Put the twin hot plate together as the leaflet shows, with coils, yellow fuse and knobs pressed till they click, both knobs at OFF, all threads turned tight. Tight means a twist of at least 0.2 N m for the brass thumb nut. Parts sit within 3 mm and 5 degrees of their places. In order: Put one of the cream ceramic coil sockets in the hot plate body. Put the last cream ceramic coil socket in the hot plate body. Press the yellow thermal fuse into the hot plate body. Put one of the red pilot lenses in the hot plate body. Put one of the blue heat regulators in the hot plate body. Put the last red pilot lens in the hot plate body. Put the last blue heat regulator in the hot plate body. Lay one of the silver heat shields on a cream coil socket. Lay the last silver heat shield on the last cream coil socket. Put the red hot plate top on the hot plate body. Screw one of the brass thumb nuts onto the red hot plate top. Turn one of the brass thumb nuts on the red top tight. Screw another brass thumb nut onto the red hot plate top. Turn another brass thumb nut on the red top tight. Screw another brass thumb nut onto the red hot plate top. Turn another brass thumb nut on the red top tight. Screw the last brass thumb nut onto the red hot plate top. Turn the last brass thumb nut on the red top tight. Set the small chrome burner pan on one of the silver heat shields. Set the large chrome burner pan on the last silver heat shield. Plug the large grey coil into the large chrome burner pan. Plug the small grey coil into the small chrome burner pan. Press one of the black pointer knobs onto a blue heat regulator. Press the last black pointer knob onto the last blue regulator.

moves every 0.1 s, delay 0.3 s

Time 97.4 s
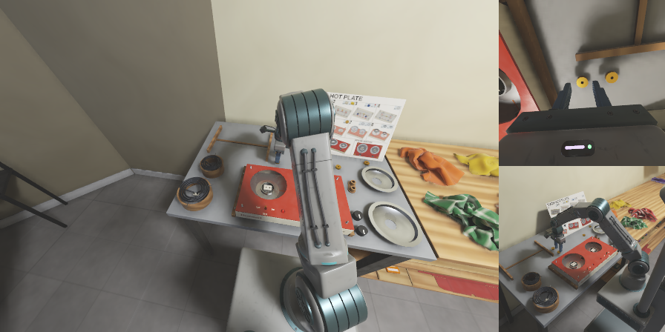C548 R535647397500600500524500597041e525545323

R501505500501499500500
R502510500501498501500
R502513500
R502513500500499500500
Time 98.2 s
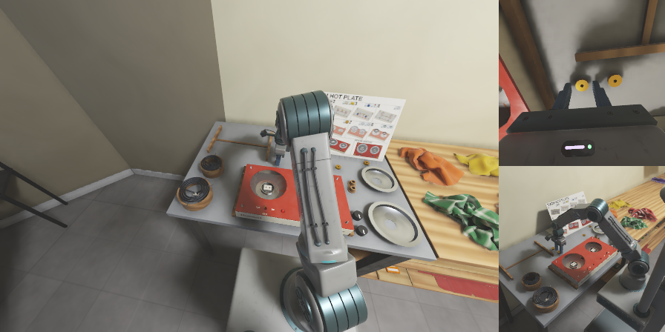C548 R536653397500600501522500598041e525546325

R500500500500500500460
hold
hold
hold
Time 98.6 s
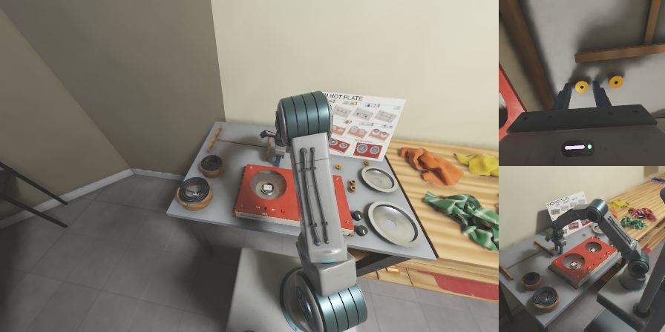C548 R536653397500600501522499598032e525547325

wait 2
R495486497500493500500
R488472493500485500500
R478465486500473500500
R472471481500463500500
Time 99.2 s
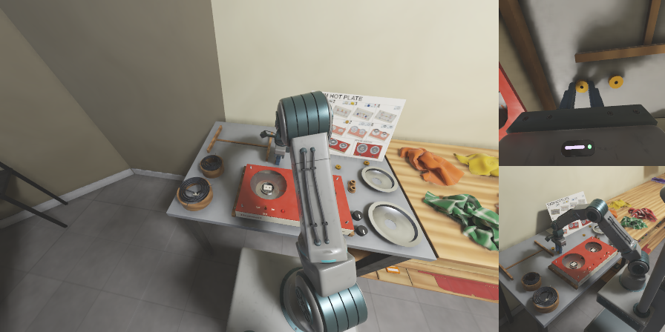C548 R535652396500600500519500598023e525546324

R467478479500457500500e499481476
R466482478500456501500e498484479
R466485478500456501500
R467487478500456500500
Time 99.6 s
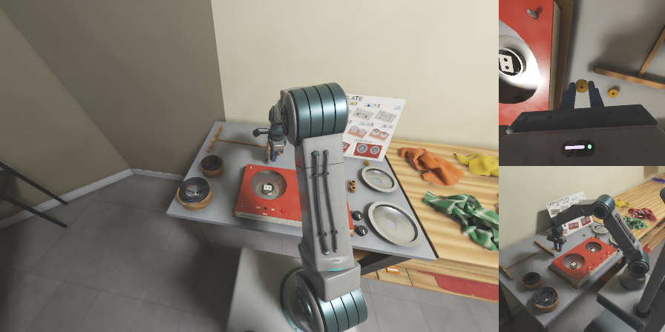C548 R525640390500600501472499596023e526537314

R467487478500456500500
R467487478500457500500
R471488481500461501500
R476491484500468501500
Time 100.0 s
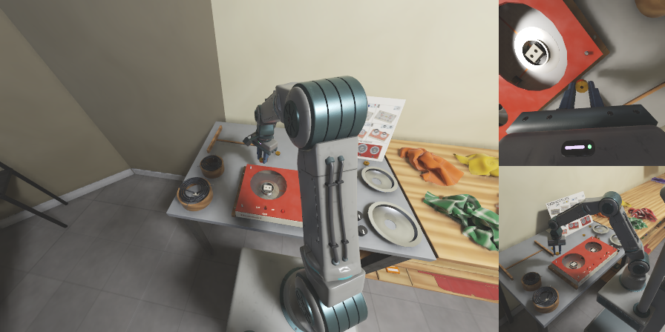C548 R511635381500600501421500561023e526532307

R485496491500481500500
R494501496500493500500
hold
hold
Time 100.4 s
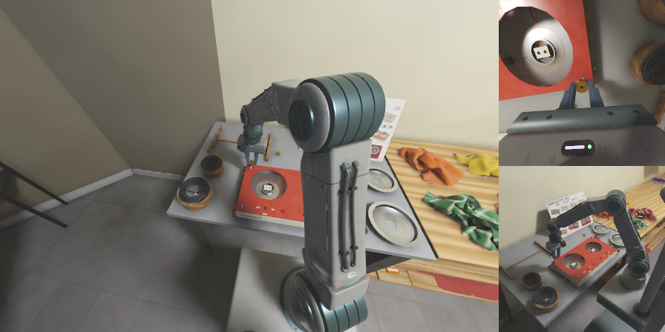C548 R501631374500600501402500520023e527530303

hold
R501504503
R503508506
R502509505500500499500
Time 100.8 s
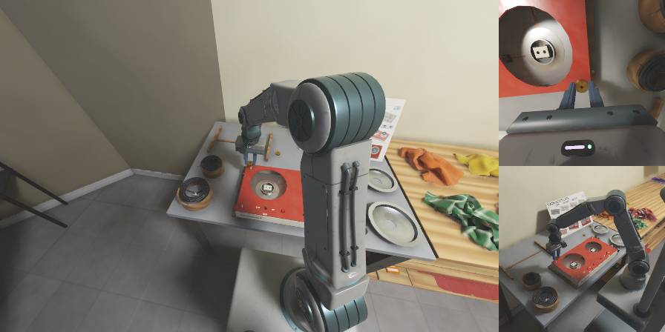C548 R501632374499600501402499519023e526530303

R501508502
R500507500
R501507500
hold
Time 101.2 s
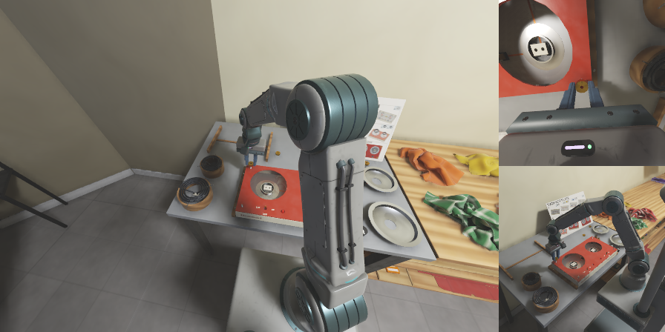C548 R501635376500600501402500519023e526532305

hold
hold
R500504500
R500508500500504500500
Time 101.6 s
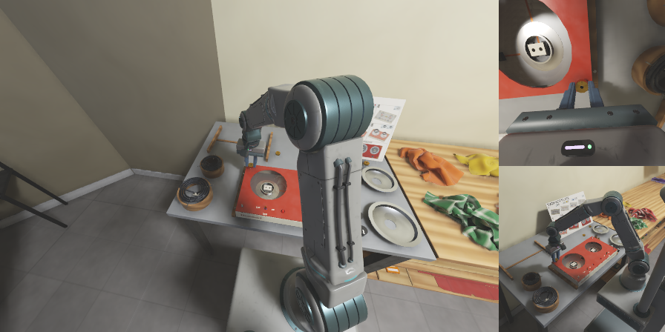C548 R502637376500600501402500520023e526532306

R500507500500523500500e491503500
R500503500500545500500e486501497
R501501499500558500500
R500502499500561500500
R500502500500561499500
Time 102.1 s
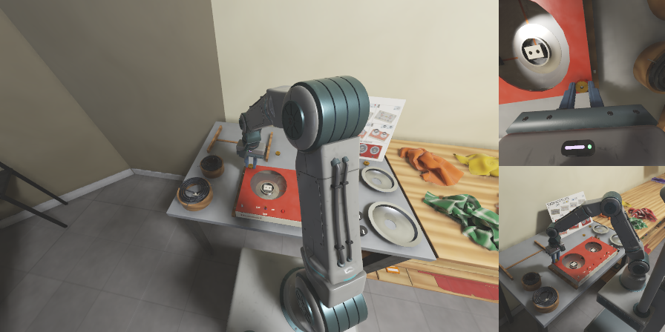C548 R501638376500600501408500539023e523533306

R500501500500561499500
R500501500500561500500e484503495
R500501500500561500500
R500501500500561500500
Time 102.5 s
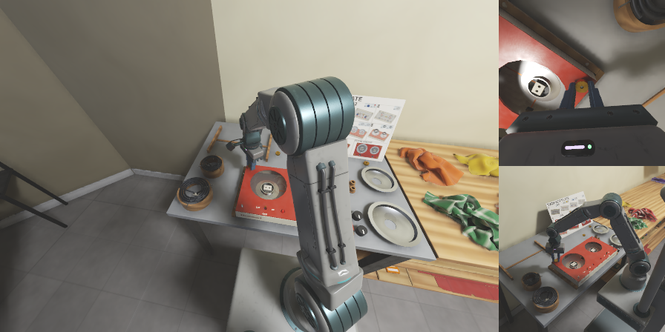C548 R502639376500600501468499595023e518533304

R500501500500561500500
R500501501500562499500
R500501501500562499500e480505496
R501501501500561499500
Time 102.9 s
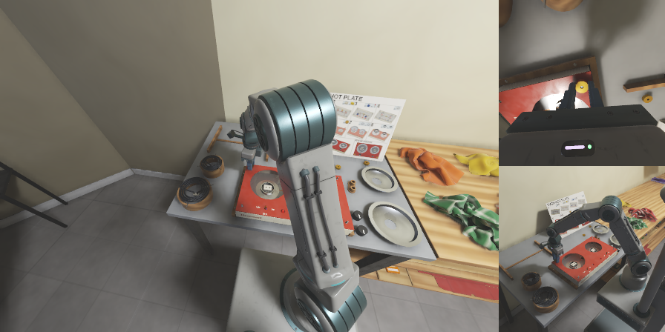C548 R502638376500600500551500586023e512534302

R501501501501561499500
R501501501501561499500
R501501501501561499500e478509495
R501501501500561499500
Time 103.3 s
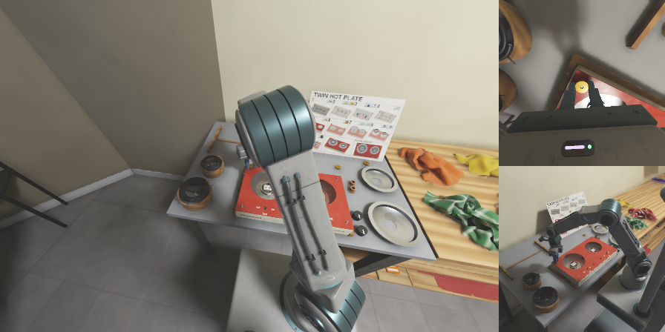C548 R501639375500600500598500518023e505536301

R502501501500561499500
R502501501500562499500
R502501501500562498500e475514496
R502501501500561498500
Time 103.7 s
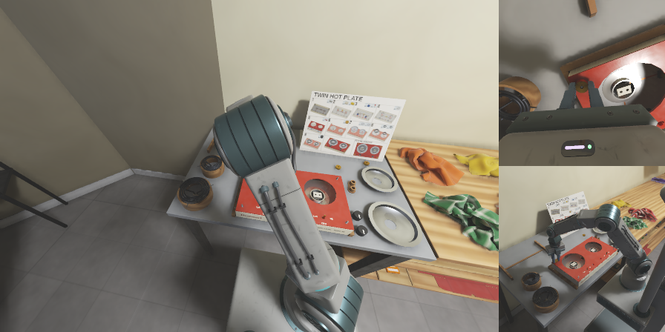C548 R501639375499600500578501438023e497539299

R502501501500559499500
R503501501501551499500
R503501501501540499512e482513497
R503501500500524499500
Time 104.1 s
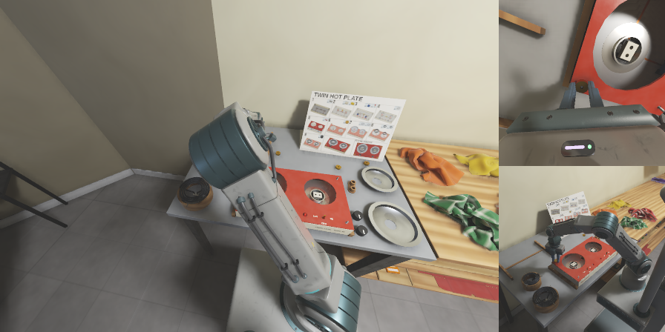C548 R501639376500600500504500400023e489544297

hold
R500500500
R499499500500496500500
R500500500500476500500
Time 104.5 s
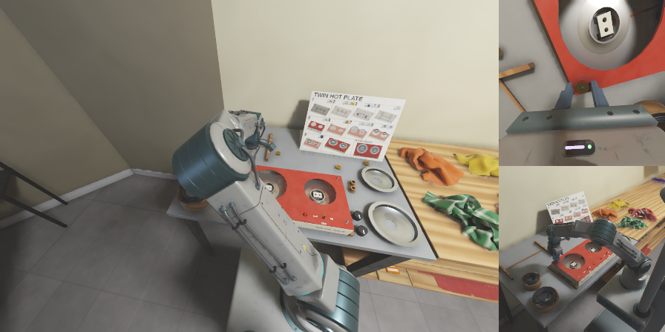C548 R502639376500600500457500409035e484547296

R500500500500454500500
R500500500500442500500
R499499500500440501500e521487503
R500499500499440501500
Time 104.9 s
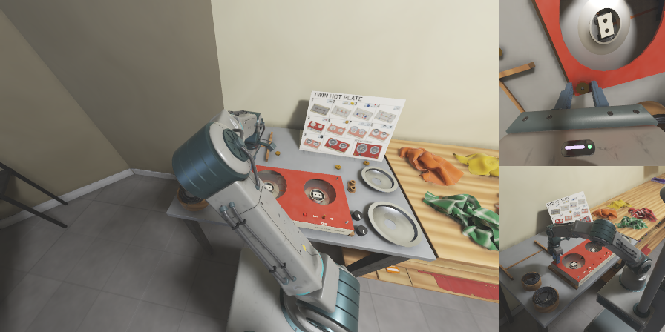C548 R501639376500600500478500403035e487545297

R501500500499440500500
R501500500500440500500
R500500500500440500500
R500499500499440500500e517493505
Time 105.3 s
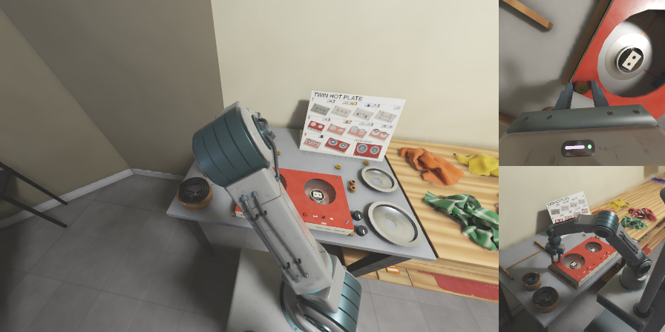C548 R501639376500600500558500419035e496539298

R500500500499439500500
R500500500499439501500
R500500500499440501500
R500499500500440501500e515496504
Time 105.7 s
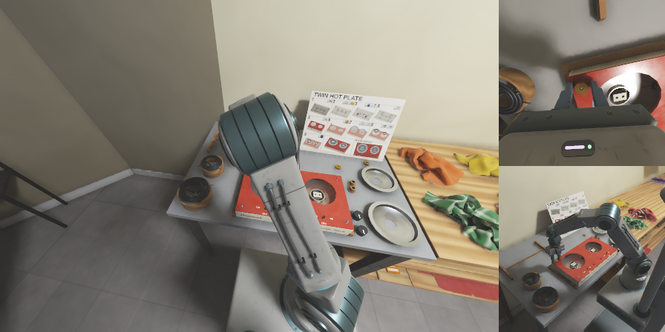C548 R501639376501600500600499491035e504536300

R500500500500440500500
R500500499500440500500
R500500500500440501500
R500500500500440501500
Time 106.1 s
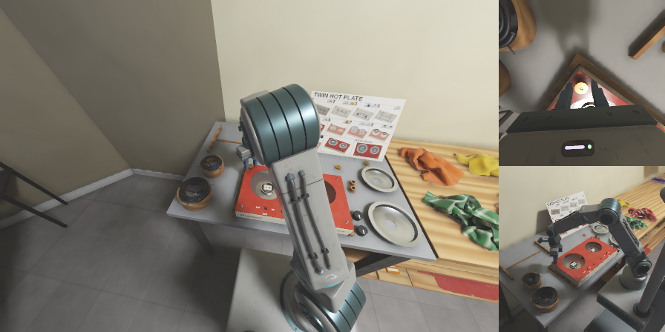C548 R501639376500600500572500569035e511534302

R500500500500439500500e512498504
R500500500500439500500
R500499500500440500500
R501499500500440501500
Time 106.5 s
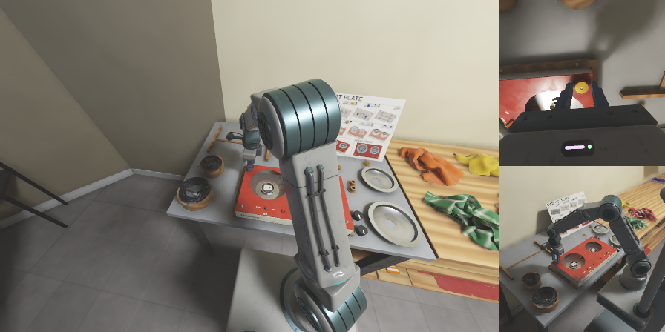C548 R501639376500600501495499600035e517533304

R500500500500441501500e512500504
R500500500500450501500
R499500500500461500465
R500499500500478500500
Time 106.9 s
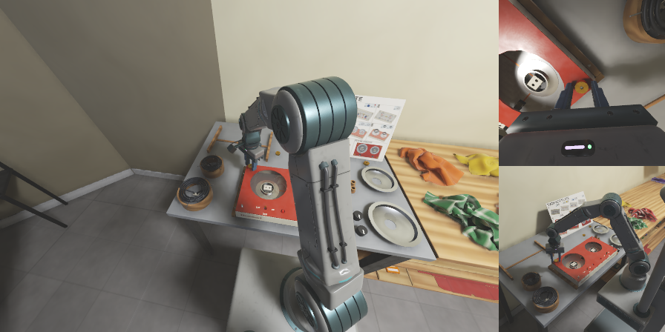C548 R501639376500600501421500562035e523533306

hold
R500500500500499500500
hold
hold
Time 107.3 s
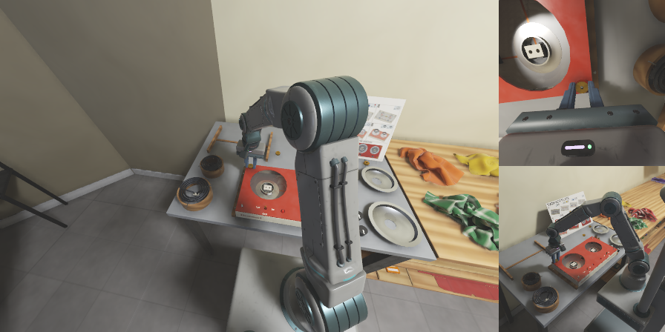C548 R501639376500600500402500520023e525533307

R500500500500524500500
R500500500500548500500
R500500500500559499500
R500500500500560499500e484501495
R500500500500560499500
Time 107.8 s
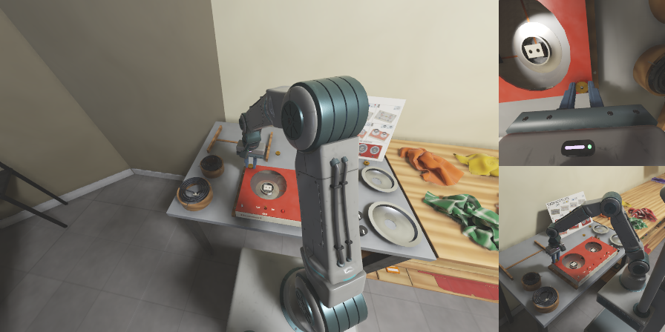C548 R501639376500600501408500540023e523533306

R500500500500561499500
R500500500500560499500
R500500500500560499500e483503496
R500500500500560500500
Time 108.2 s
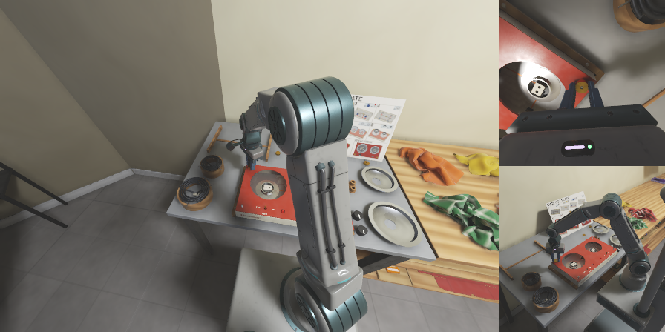C548 R501639376500600501469499595023e518533304

R500500501500561500500
R500500501500561499500
R500500501500561499500e481505495
R500500501500560499500
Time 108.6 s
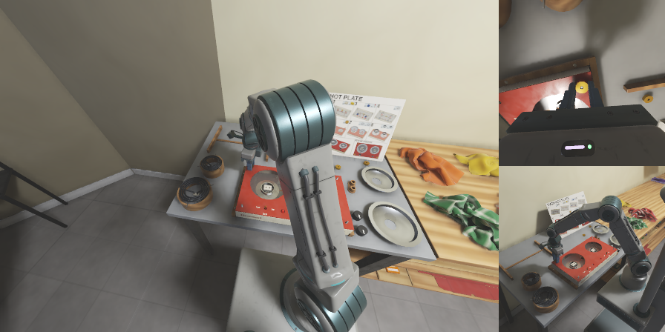C548 R501639376500600500551500586023e512534302

R500500501501560500500
R501500501501561499500
R501500501501561499500e479508495
R501500501501560499500
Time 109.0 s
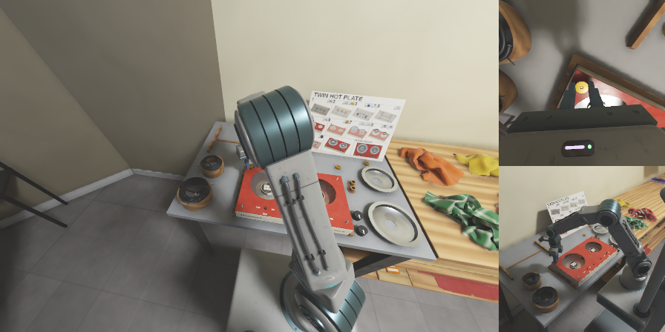C548 R501639375500600500598500517023e505536301

R501500501501560499500
R502500501501561499500
R502500501501561499500e476513495
R502500501500561499500
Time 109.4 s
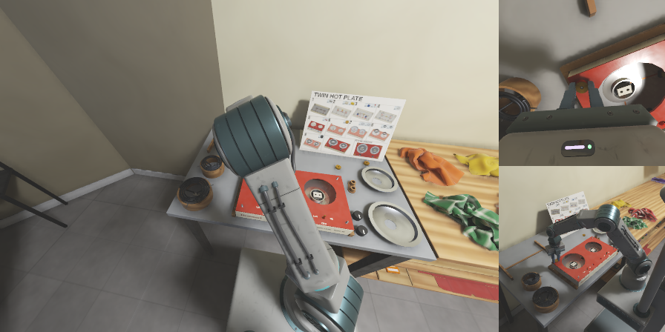C548 R501639375499600500578501437023e497539299

R502500501500559498500
R502500501500550498500
R502500501500539499512
R502500501500523499500
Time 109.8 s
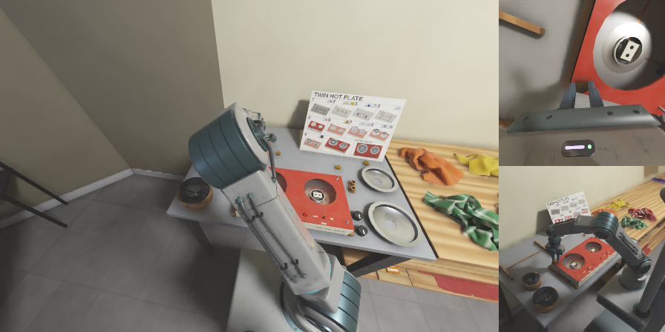C548 R501639376499600500503500400023e488544297

R502500500500509499500
hold
R501500499500496500500
R500500499500476500500
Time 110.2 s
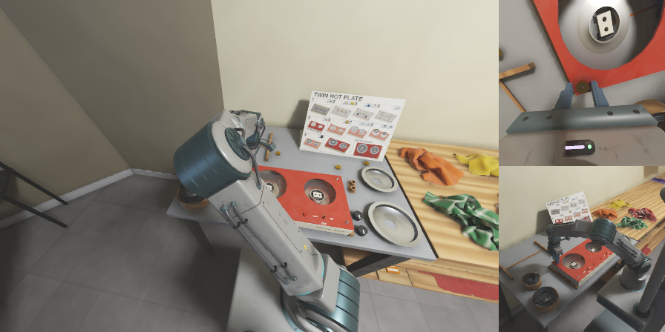C548 R501639376500600500457500410035e484547296

R500500500500454500500e515489502
R501500500499442500500
R500500500499440500500
R500499500499440501500e521488504
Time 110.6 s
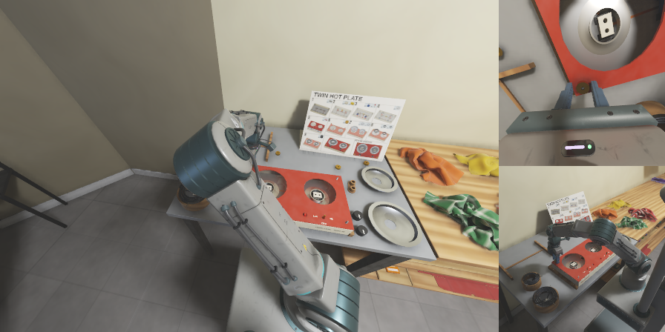C548 R501639376500600500477501403035e488544297

R500499500500439501500
R500500500500439500500
R500500500499440500500
R500499500499440500500
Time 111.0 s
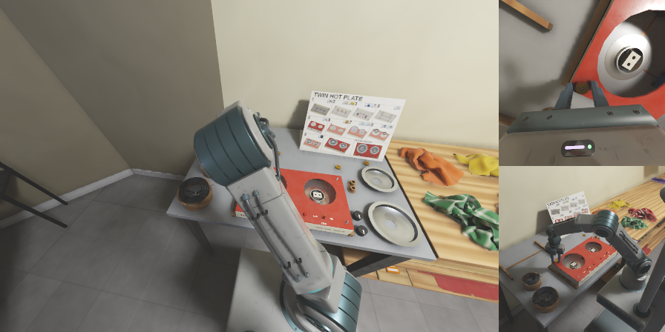C548 R501639376500600500558500419035e496539298

R500499500499440501500e517494504
R500499499500440501500
R500500499500440500500
R500500500500439500500
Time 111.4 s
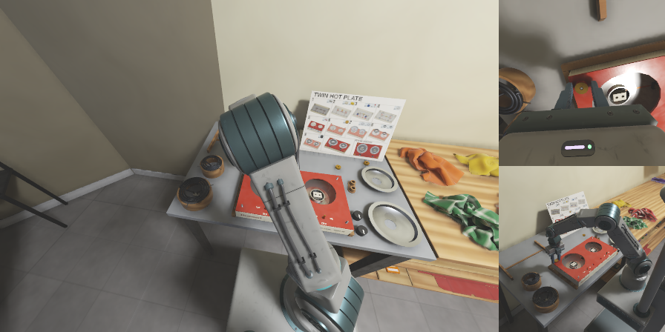C548 R501639376500600500600500491035e504536300

R500500500499439500500
R500500500499440501500e513497505
R500500500500440501500
R500500500500440500500
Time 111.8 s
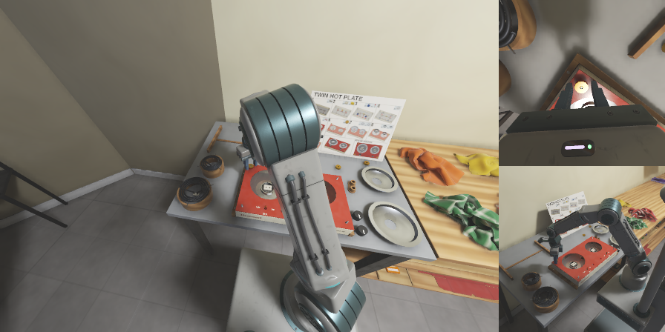C548 R501639376500600501572499570035e511534302

R500500500500440500500
R500499500500440501500
R500499500500439501500e512499504
R500499500500439500500
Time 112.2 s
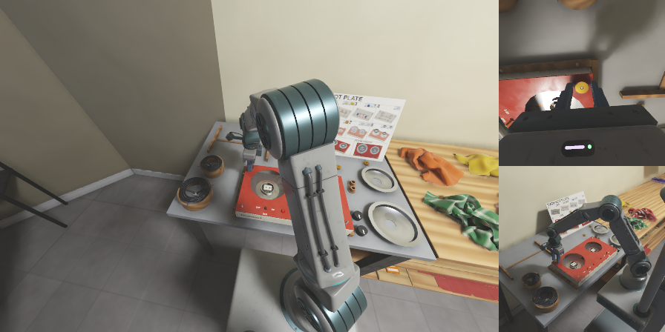C548 R501639376500600500495500600035e517533304

R499500500500441500500
R501500500500450501500
R501500500500461501465
R500500500500478500500
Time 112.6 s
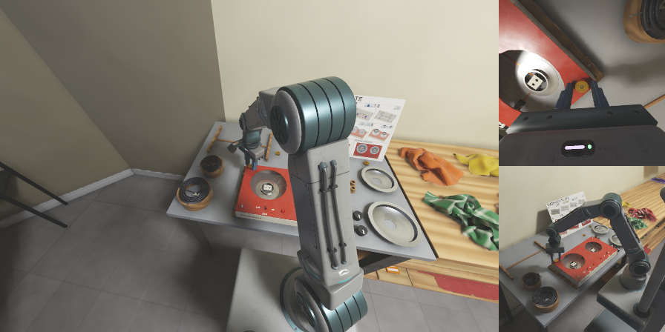C548 R501639376501600500421500561035e522533306

R499500500500492500500
hold
hold
hold
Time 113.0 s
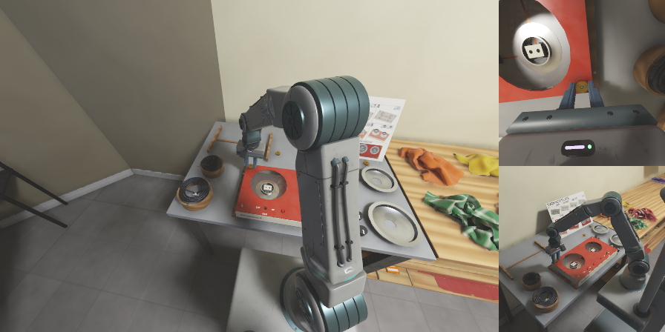C548 R501639376500600500402500519023e525533307

R500500500500524500500
R500500500500548500500
R500500500500560499500e484501494
R500500500500560499500
R500500500500560499500
